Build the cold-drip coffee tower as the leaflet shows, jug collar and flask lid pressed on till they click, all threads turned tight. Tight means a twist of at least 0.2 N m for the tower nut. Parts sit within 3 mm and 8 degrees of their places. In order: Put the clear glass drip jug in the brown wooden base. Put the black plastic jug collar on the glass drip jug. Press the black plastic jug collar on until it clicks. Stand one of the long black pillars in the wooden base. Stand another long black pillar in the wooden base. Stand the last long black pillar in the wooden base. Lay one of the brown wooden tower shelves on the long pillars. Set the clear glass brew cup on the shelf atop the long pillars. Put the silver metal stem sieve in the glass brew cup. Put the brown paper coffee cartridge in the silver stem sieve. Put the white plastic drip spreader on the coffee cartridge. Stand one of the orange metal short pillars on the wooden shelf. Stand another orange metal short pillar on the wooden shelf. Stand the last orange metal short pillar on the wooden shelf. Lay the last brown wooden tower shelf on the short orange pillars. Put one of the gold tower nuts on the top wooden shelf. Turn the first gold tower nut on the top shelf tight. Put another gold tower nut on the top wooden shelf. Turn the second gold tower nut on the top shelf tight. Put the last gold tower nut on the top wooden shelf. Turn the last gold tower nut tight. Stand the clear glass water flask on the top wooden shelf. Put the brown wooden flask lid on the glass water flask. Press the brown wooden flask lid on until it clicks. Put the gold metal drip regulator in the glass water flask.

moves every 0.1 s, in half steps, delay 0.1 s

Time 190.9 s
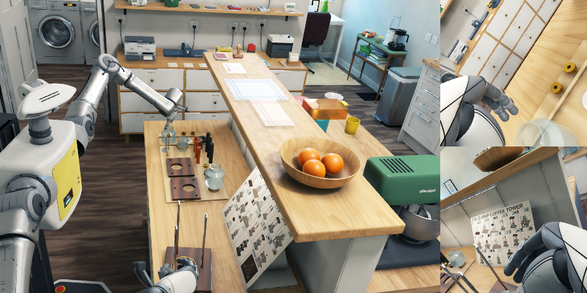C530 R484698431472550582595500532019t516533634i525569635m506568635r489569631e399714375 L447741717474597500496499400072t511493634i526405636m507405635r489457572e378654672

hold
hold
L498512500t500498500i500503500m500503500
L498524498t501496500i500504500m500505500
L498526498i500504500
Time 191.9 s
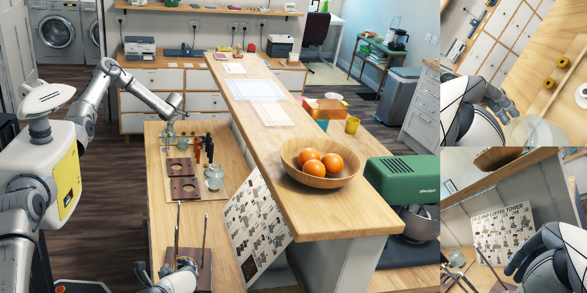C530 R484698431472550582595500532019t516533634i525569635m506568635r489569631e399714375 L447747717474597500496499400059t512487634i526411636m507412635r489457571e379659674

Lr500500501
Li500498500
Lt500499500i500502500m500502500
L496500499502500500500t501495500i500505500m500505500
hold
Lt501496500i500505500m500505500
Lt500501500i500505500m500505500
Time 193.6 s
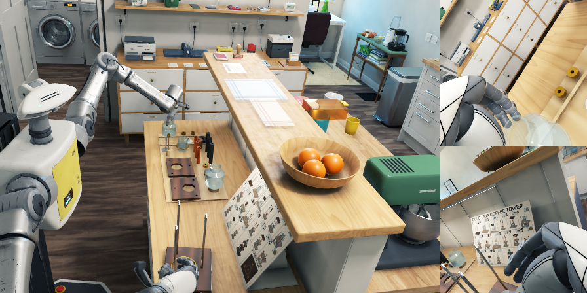C530 R484698432472550582595500532019t516533634i525569635m506568635r489569631e399714375 L448734716474597501495500400048t513482634i526417635m507418635r489457566e377651671

L536430437500522500500t501478496r500499497
L538436421500526500500t501478496r500499497
L538440409498530500500t502478496
L537444404498530500500t502478496r500499498
L535450402498532500500t502478496
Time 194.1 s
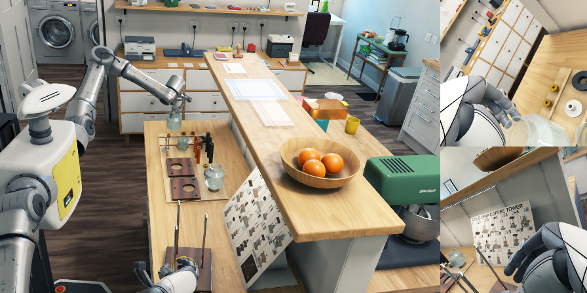C530 R484698431472550582595500532019t516533634i525569635m506568635r489569631e399714375 L457716700475597507474501403048t513482634i526418635m507418635r489456562e375644668

L533454402498534500500t502478496r500498499
L529458401498538500500t502478496
L527460403498538500500t502478496
L524464409498538502500t502478496
L524466411498538502500t502478496
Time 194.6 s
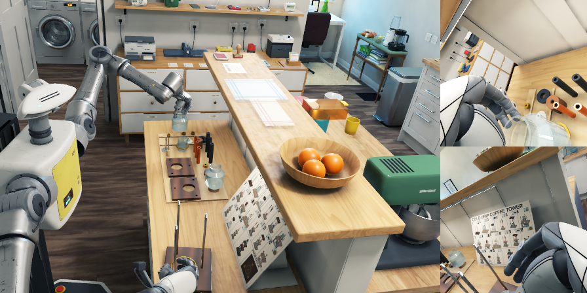C530 R484698431472550582595500532019t516533634i525569635m506568635r489569631e399714375 L466704674479597515445501416048t513482634i526418635m507418635r489453560e375644668

L521470414498538500500t502478496
L519470416498538500500t502478496
L519472418498538500500t502478496
L519474418498540500500t502478496
L516474420498540500500t502478496e549550509
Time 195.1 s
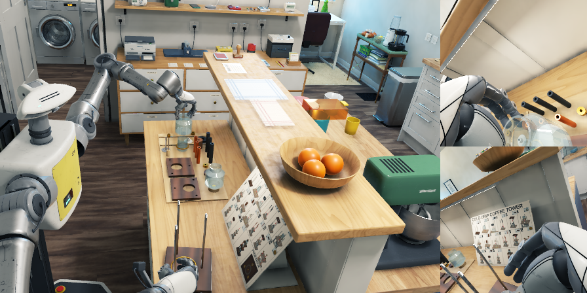C530 R484698431472550582595500532019t516533634i525569635m506568635r489569631e399714375 L472696652484596521420500440048t513482634i526418635m507418635r489453560e382654672

L514474419498540500500t502478496e556548504
L515474417498540500500t502478496e565546500
L515474417500540500500t502478496e569544496
L515476417500538500500t502478496e572536491
L515476417498538502500t502478496
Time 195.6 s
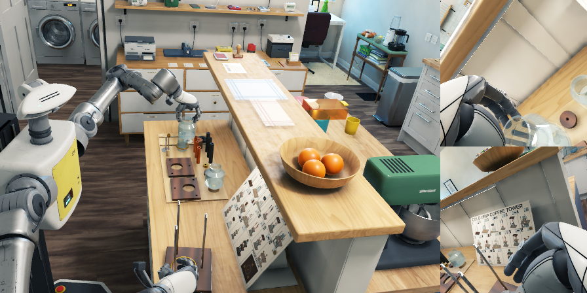C530 R484698431472550582595500532019t516533634i525569635m506568635r489569631e399714374 L477689630493596526404501473048t513482634i526418635m507418635r489453560e396665673

L513476415498538502500t502478496
L513476413498538500500t502478496e568510478
L512476411498538500500t502478496e565494471
L512472407498538500500t502478496e572496466
L513474401498538500500t502478496
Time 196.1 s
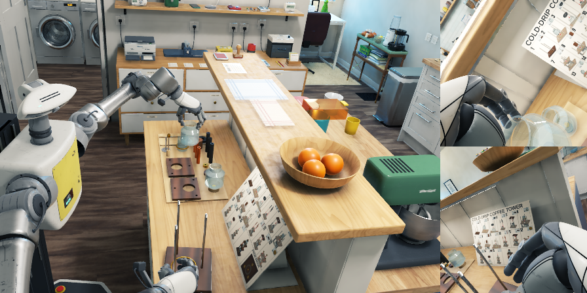C530 R484698431472550582595500532019t516533634i525569635m506568635r489569631e399714374 L482684607502596527400500508048t513482634i526418635m507418635r489453560e415669668

L514474397498538500500t502478496e578492453
L512474395498536500500t502478496e572482450
L510474392498532500500t502478496e575482443
L509474390498530500500t502478496
L511476390498530500500t502478496
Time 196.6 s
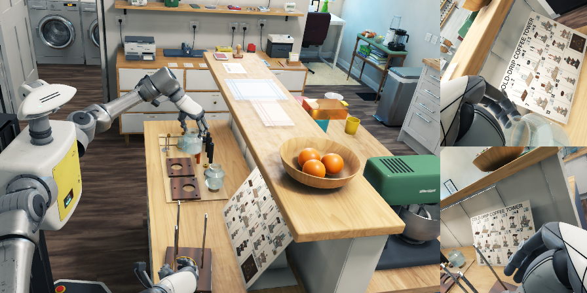C530 R484698431472550582595500532019t516533634i525569635m506568635r489569631e399714374 L486677580510596525408499540048t513482634i526418635m507418635r489453560e435666655

L510478392498528500500t502478496
L508478392498526500500t502478496
L504480391498520500500t502478496e554474421
L504482391498512500500t502478496e545458420
L504482391t502478496e544462412
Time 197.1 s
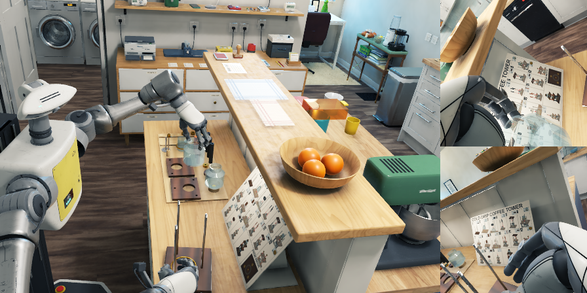C530 R484698431472550582595500532019t516533634i525569635m506568635r489569631e399714374 L489672550515596522420499560048t513482634i526418635m507418635r489453560e454661634

L503484389t502478496e543470403
L501488389t502478496e540480399
L501490389t502478496
L496494390t502478496
L492500392t502478496
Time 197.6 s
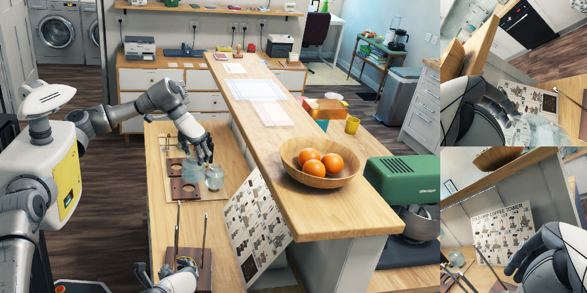C530 R484698431472550582595500532019t516533634i525569635m506568635r489569631e399714374 L491669520515596522421498562048t513482634i526418635m507418635r489453560e465652608

L488510395t502478496
L486518403t502478496
L486532429496500497500t502478496
L486548457t502478496
L490572484t502478496
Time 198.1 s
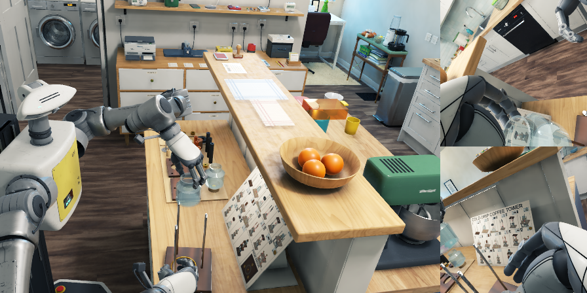C530 R484698431472549582595500532019t516533634i525569635m506568635r489569631e399714374 L488673493515596522421499562048t513482634i526418635m507418635r489453560e468651584

L496590499t502478496
L499606504t502478496
L499610504t502478496
L498608502t502478496
L496600501t502478496e507562507
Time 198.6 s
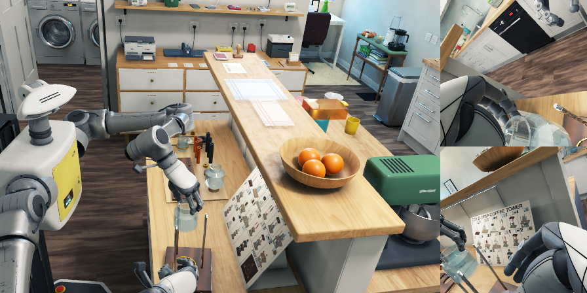C530 R484698431472550582595500532019t516533634i525569635m506568635r489569631e399714374 L488697491516597520421500562048t513482634i526418635m507418635r489453560e472666584

L495578503t502478496
L497552504t502478496
L498526502t502478496
Lt502478496
Lt502478496
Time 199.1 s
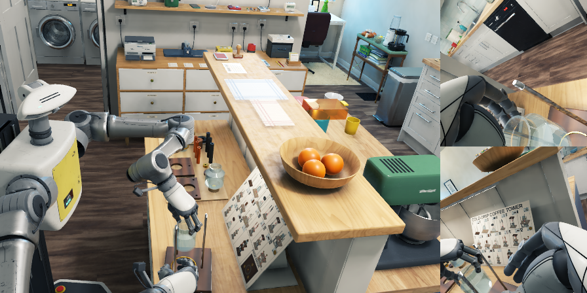C530 R484698431472550582595500532019t516533634i525569635m506568635r489569631e399714374 L488716491516597520421500562048t513482634i526418635m507418635r489453560e473677585

Lt502478496
Lt502478496
Lt502478496
L497496504t502478496
L497496506t502478496
Lt502478496
Lt502478496
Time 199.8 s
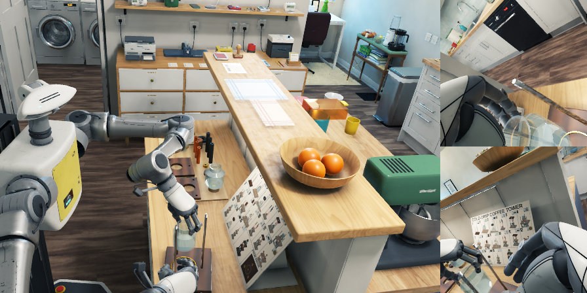C530 R484698431472550582595500532019t516533634i525569635m506568635r489569631e399714374 L488716491516597520421500562048t513482634i526418635m507418635r489453560e473677585

Lt502478496
Lt502478496
L497508504t502478496
L499528504498500502500t502478496
L501554504t502478496
L501572504t502478496
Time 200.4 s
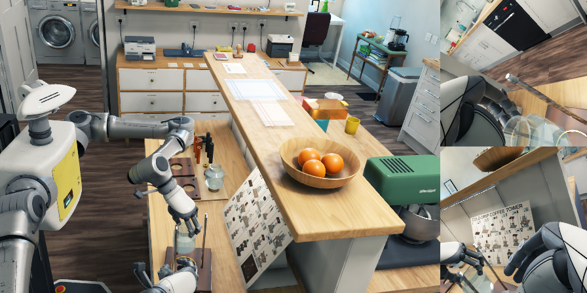C530 R484698431472550582595500532019t516533634i525569635m506568635r489569631e399714374 L488720491515597520421500562048t513482634i526418635m507418635r489453560e473680586

L497582504t502478496
L498584502t502478496e496554501
L498574502t502478496e495544503
L498556502t502478496
L495534503t502478496
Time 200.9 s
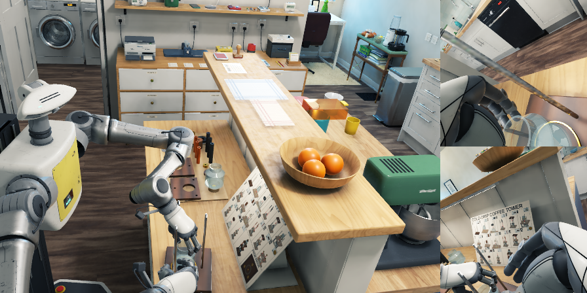C530 R484698431472550582595500532019t516533634i525569635m506568635r489569631e399714374 L488741492515597520421500562048t513482634i526418635m507418635r489453560e472693587

L498514502t502478496
Lt502478496
L498498502t503477496i498512498
Lt503477496
Lt501488498i499506499m500505499
L498496502t500500499i501500500m500501500
Lt500501500m500499500
Li500499500
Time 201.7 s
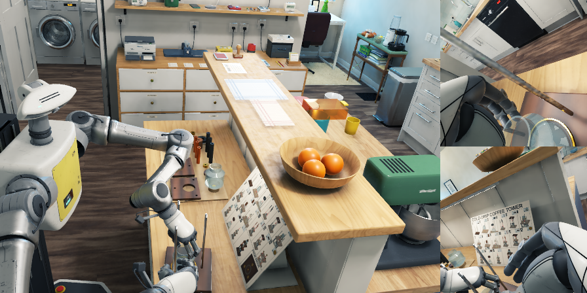C530 R484698431472550582595500532019t516533634i525569635m506568635r489569631e399714374 L488744492515597519421500562050t513483634i526417635m507418635r489453560e472696587

L498496502t500500501i500499500m500499500
Li500498500m500499500
L498496502t499503500i500495500m500495500
L498494502t499507499i499492500m500492500r500502505
L498482502t498511499i499490500m500489500r500503507
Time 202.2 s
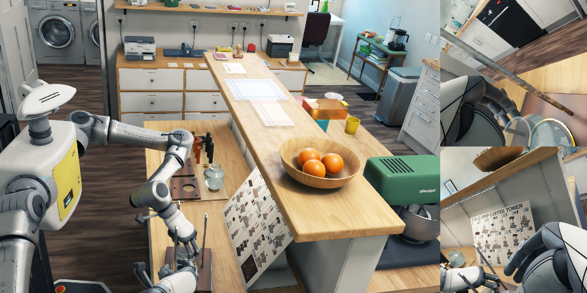C530 R484698431472550582595500532019t516533634i525569635m506568635r489569631e399714374 L488744492515597519421500562055t513486635i527415635m507416635r489453560e472696587

L497460504t499508499i499492500m500491500r500503507
L498432502t499504500i500495500r500501506
L498408502r500500504
L500392502t500499500e505430495
Re504500501 L500384502t500499500e503420494
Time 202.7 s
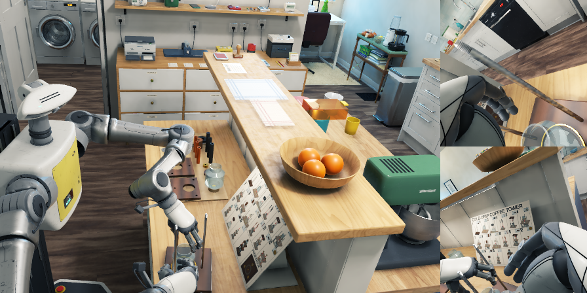C530 R484698431472550582595500532019t516533634i525569635m506568635r489569631e399714374 L488731492515597519421500562076t511496634i526404635m507404635r489457570e473688586

L498386502r500500501e499424492
L496388501e497432491
L499398508500498500500e495438495
L500418516500494500500e494448501
L500438540500490500500
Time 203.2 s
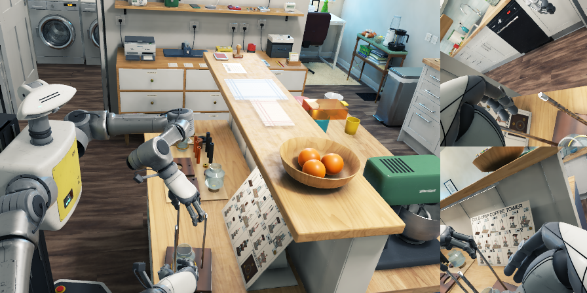C530 R484698431472550582595500532019t516533634i525569635m506568635r489569631e399714374 L488702492515597519421500562075t511495634i526404635m507404635r489457571e472669586

L499450571500484500500
L501464597500480500500e484466577
L501476611500478502500e474456591
L503484616500474502500e472468593
L503490616500472500500e464468592
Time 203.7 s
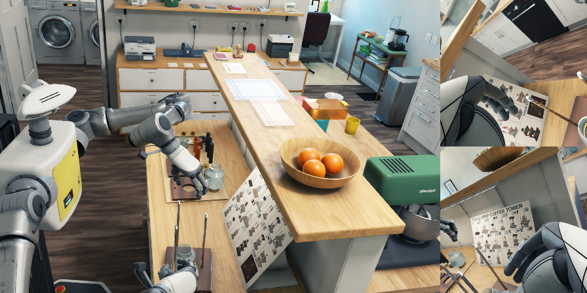C530 R484698431472550582595500532019t516533634i525569635m506568635r489569631e399714374 L488690511512597520413500550075t511495634i526404635m507404635r489456571e468659601

L503496614500470500500e458466589
L503500616502466502500e457476584
L502500618502462502500e458486579
L503504616500462502500e448476575
L503504616500460500500e444476572
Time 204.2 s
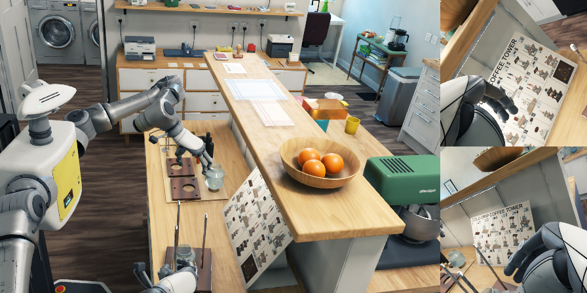C530 R484698431472549582595500532019t516533634i525569635m506568635r489569631e399714374 L489689541505597522403500523075t511495634i526404635m507404635r489456571e457652625

L503504616500460500500e447490567
L503508616500462500500
L505510616500462500500
L503510616502462500500
L503510616502464500500
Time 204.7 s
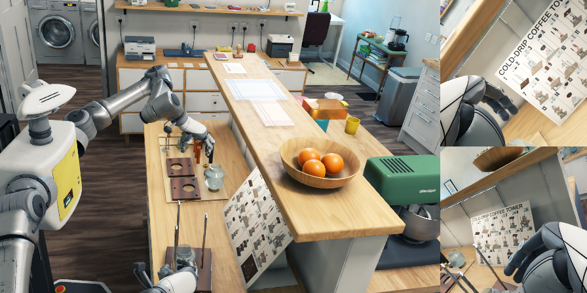C530 R484698431472550582595500532019t516533634i525569635m506568635r489569631e399714374 L490691571498598521401500488075t511495634i526404635m507404635r489456571e442650644

L503512616500468500500
L502514618500472500500
L501514615500474500500e434508549
L501514615502476500500e435506543
L501516613502478500500e435506539
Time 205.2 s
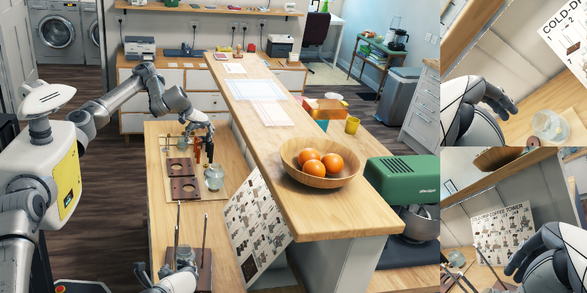C530 R484698431472550582595500532019t516533634i525569635m506568635r489569631e399714374 L490694601491598519408499460075t511495634i526404635m507404635r489456571e425653659

L501516613500482498500
L503518616500486498500
L501518613
L501518613
L501520611
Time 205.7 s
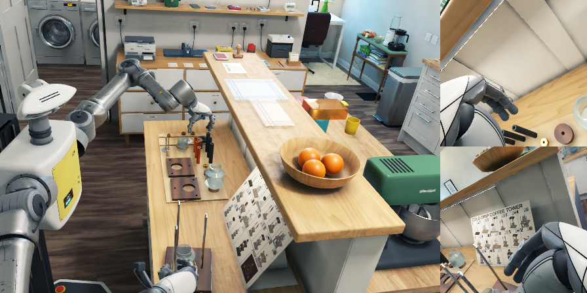C530 R484698431472550582595500532019t516533634i525569635m506568635r489569631e399714374 L491699631488598517415499447075t511495634i526404635m507404635r489456571e406655668

L501522611
L501522613
L501522611
L501524611
L502526609
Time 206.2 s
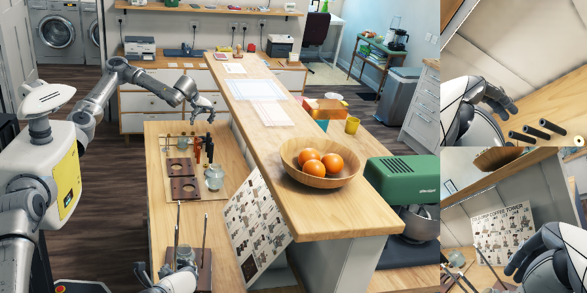C530 R484698431472550582595500532019t516533634i525569635m506568635r489569631e399714374 L492705661488598517415499447075t511495634i526404635m507404635r489456571e392655672

L502528609
L502530609
L502532609
L502532608
L502536606
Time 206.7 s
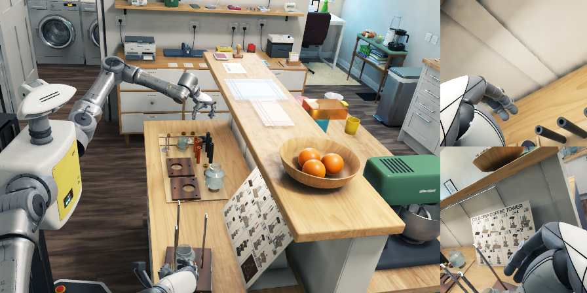C530 R484698431472550582595500532019t516533634i525569635m506568635r489569631e399714374 L492713690488598517415499447075t511495634i526404635m507404635r489456571e387656672

L502542604
L503548602
L503554589
L501560573
L503572549e533524499
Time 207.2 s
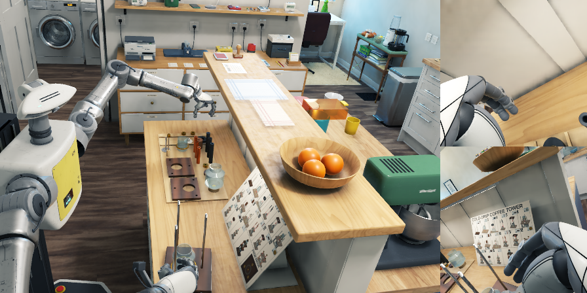C530 R484698431472550582595500532019t516533634i525569635m506568635r489569631e399714374 L493725717488598517415499448075t511495634i526404635m507404635r489456571e391661673

L501584522e528528500
L502594502e524534502
L501606496
L501594496
L499570496
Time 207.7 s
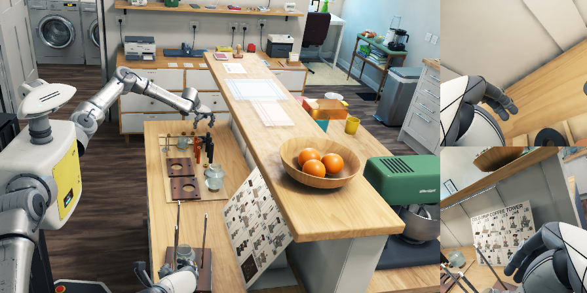C530 R484698431472550582595500532019t516533634i525569635m506568635r489569631e399714374 L493747724488598518415499448075t511495634i526404635m507404635r489456571e398669673

L499540496
L498516498
hold
hold
hold
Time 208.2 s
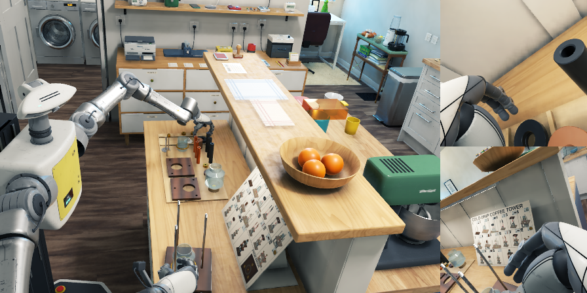C530 R484698431472550582595500532019t516533634i525569635m506568635r489569631e399714374 L493758724489598518415500448075t511495634i526404635m507404635r489456571e400673674

hold
L501498496
L501498494
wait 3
L498508500t501496500i500503500m500503500
L498520500t501495500i500505500m500505500
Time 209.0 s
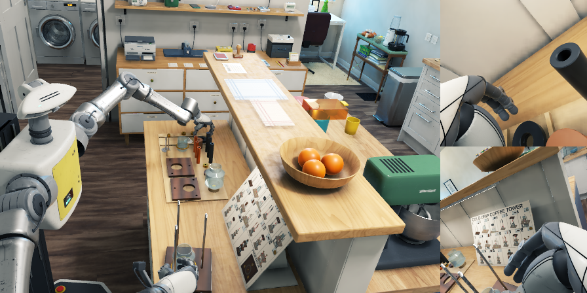C530 R484698431472550582595500532019t516533634i525569635m506568635r489569631e399714374 L493758724489598518415500448075t511495634i526404635m507404635r489456571e400674674

L498524500i500505500
L498518500t500494500r500500499
L498510500t500499500r501500500
L498506498r501500500
Lr500500501
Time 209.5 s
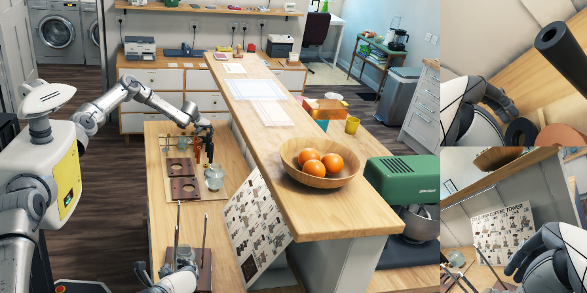C530 R484698431472550582595500532019t516533634i525569635m506568635r489569631e399714374 L493763724489598518415500448063t512488634i526409635m507408635r489456571e401676673

Lr499500500
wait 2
L498498500t501496500i500503500m500503500
L498500500t501495500i500505500m500505500
Lt501495500i500505500m500505500
Lt501495500i500505500m500505500
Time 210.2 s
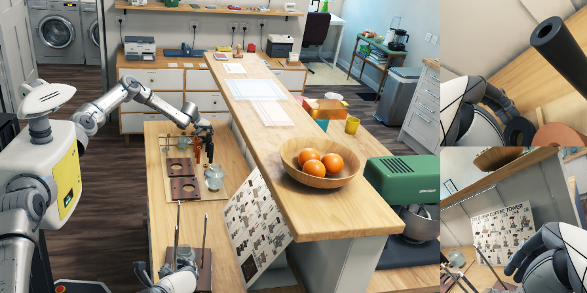C530 R484698431472550582595500532019t516533634i525569635m506568635r489569631e399714374 L493764724489598518415500448058t513486634i526412635m507412635r489456571e401677673

Li500505500m500505500
Lt500501500i500501500m500505500
Lm500501500
L496494499t500492499i499504499m500503499r500500499
L496474499t501482498i499508499m500505498r500500497
L498448498t502477496i499511498m500510497
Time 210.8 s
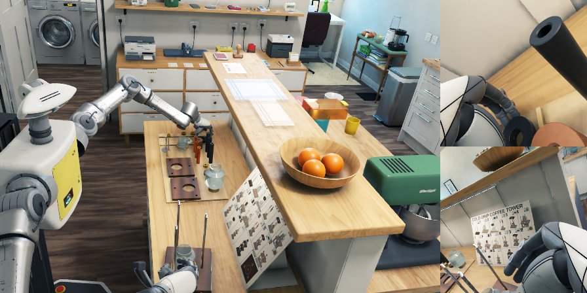C530 R484698431472550582595500532019t516533634i525569635m506568635r489569631e399714374 L493764724489598518415500448053t513485634i526415635m507417635r489456571e401677673

L498424498t501479497r500500497
L497410493t501479496i499512498m500512497r500500497
L496414471498504500500t501479497i499512499r500500497
L498422445498508500500t501479497r500499497
L496430422500510500500t501479496m499511498r500499497
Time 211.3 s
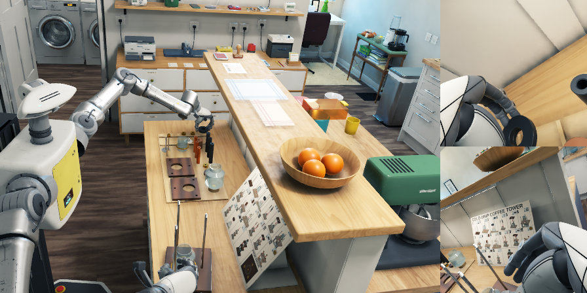C530 R484698431472550582595500532019t516533634i525569635m506568635r489569631e399714374 L493746721490598518414500449049t513482634i526416635m507418635r489456566e396668674

L496436406500510500500t501478496r500499497
L495444398500510502500t501478496r500499497
L496448394498512502500t501478496
L494452392498512502500t501478496m500510497r500499498
L494456392498512502500t501478496r500499498
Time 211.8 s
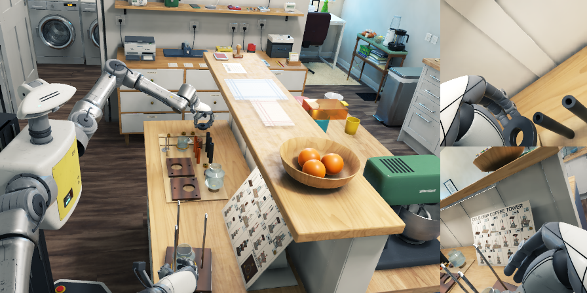C530 R484698431472550582595500532019t516533634i525569635m506568635r489569631e399714374 L493730698491598520410501457049t513483634i526417635m506418635r489455562e387659673

L494458392498514500500t501478496r500499499
L496460390498514500500t501478496
L494462390498514502500t501478496
L495464388498516502500t501478496
L494466390500518502500t500478496
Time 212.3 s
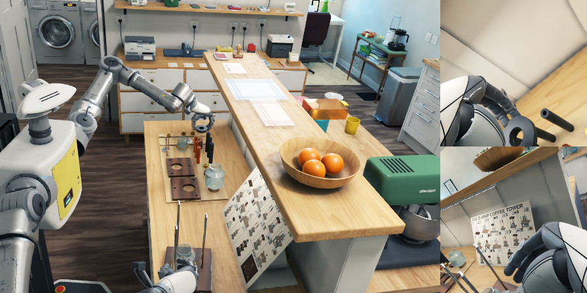C530 R484698431472550582595500532019t516533634i525569635m506568635r489569631e399714374 L492719669494598520405501468049t513483634i526417635m506418635r489454560e384656673

L494466390500518502500t500478496
L495466388498518502500t500478496e533500495
L497468388498518500500t500478496e539498494
L497468388498518500500t500478496
L495470388498520502500t500478496
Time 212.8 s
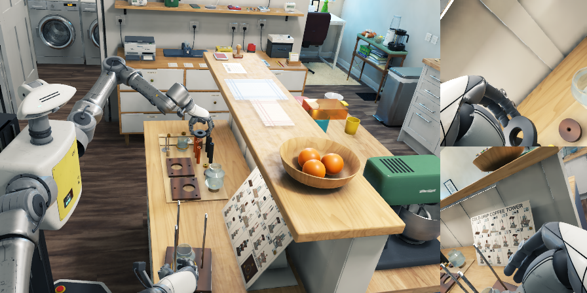C530 R484698431472550582595500532019t516533634i525569635m506568635r489569631e399714374 L491710640497598521401501484049t513483634i526417635m506418635r489454560e390655672

L495472388500520502500t500478496
L495472388500520500500t500478496
L495472388498520500500t500478496
L495472388498520502500t500478496e575496473
L493474390500520502500t500478496
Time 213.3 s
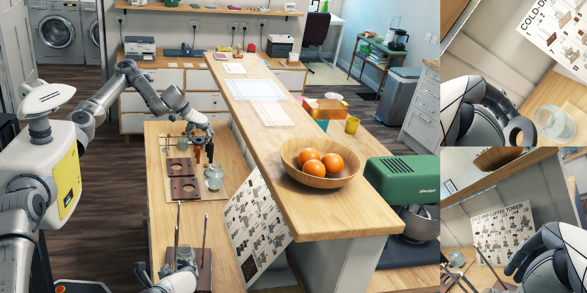C530 R484698431472550582595500532019t516533634i525569635m506568635r489569631e399714374 L491703610501598521400501502049t513483634i526417635m506418635r489454560e406657669

L493474390500520500500t500478496
L494474390498520500500t500478496
R498498502 L494476390498520500500t500478496
L495478388500520502500t500478496
L494478390500518500500t500478496e583488434
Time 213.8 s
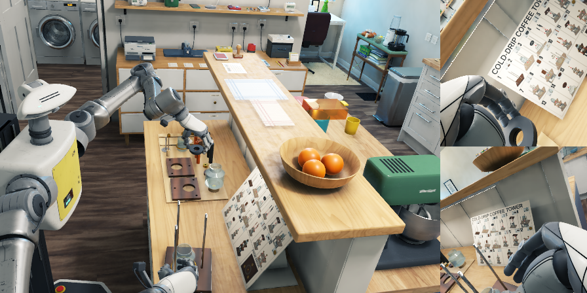C530 R484698431472550582595500532019t516533634i525569635m506568635r489569631e399714374 L490696581504598521402500520049t513483634i526417635m506418635r489454560e427655658

L493480390498516500500t500478496e576482429
L493480390498516500500t499478496m500510498
L494480390498516500500t499478496
L494484390498516500500t499478496
L493486390498516500500t499478495
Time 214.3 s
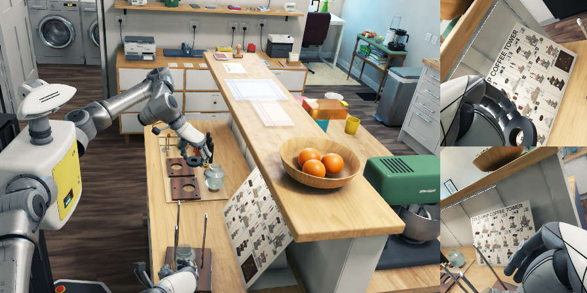C530 R484698431472550582595500532019t516533634i525569635m506568635r489569631e399714374 L489691551507598520406500534049t513483634i526417636m507418635r489454560e448651638

L493486390500514500500t499478495
L493488390500512500500t499478495e547486402
L494492390498512500500t499478496e539488401
L494496390498512498500t499478496e533492400
L494500390498512498500t499478496
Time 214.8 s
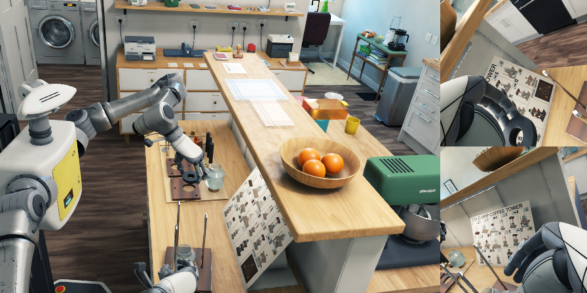C530 R484698431472550582595500532019t516533634i525569635m506568635r489569631e399714374 L488688521509598519411499546049t513482634i526416636m507418636r489454560e461647612

L494510392498510500500t499478496
L495518400496510499500t499478496
L495532428496508497500t499478496
L496548457498506498500t499478496
L498572484t499478496
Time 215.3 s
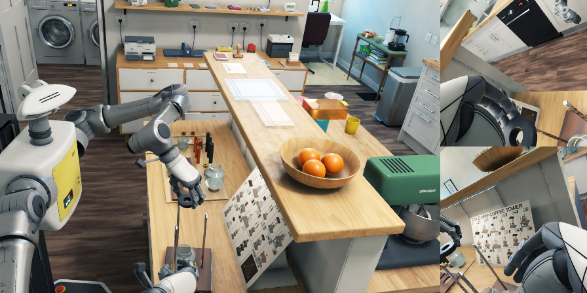C530 R484698431472550582595500532019t516533634i525569635m506568635r489569631e399714374 L488692493511598518416499554049t513482634i526416636m507418636r489454560e467648588

L498592498t499478496
L499606504t499478496e516566500
L497610504t499478496e514568500
L496610501t498478496e513574496
L498602502t498478496e510574498
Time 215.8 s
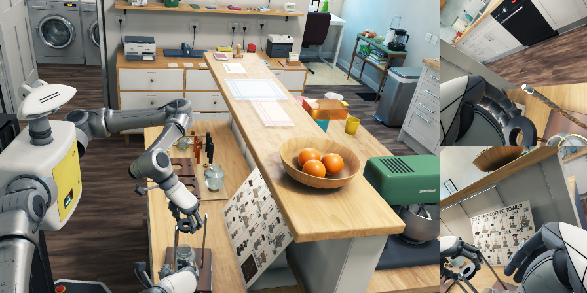C530 R484698431472550582595500532019t516533634i525569635m506568635r489569631e399714374 L488717491511598518416499555049t513482634i526416636m507418636r489454560e471663585

L497580504t498478496e506558499
L497556504t498478496e503538496
L497526504t498478496e502524500
Lt498478496e500510498
L498498502t498478496
